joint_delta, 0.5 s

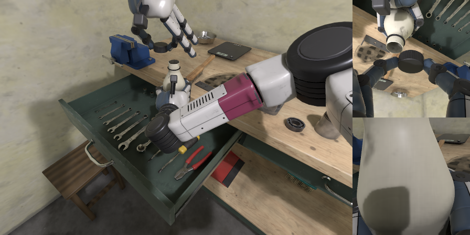R joints 115 6 55 100 13 96 36, 721 -33 969, 98 -17 -5, -17 -99 0, 13, tips 0 -20 142, 23 10 143, 0 10 144, -23 10 144. L joints 153 5 50 73 136 64 122, 669 12 1125, 33 -10 -94, 28 96 0, 30, tips 0 24 144, 23 -88 141, 0 -23 146, -23 -87 141. Torso joints 138. Camera 216 -4 1282, 74 -4 -67, -6 -100 0

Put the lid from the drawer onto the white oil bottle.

R502501502502503499498487t500519492i500496500m500494498r500495499 L497383457407531544705485t500476490i500499500m500537481r500499499
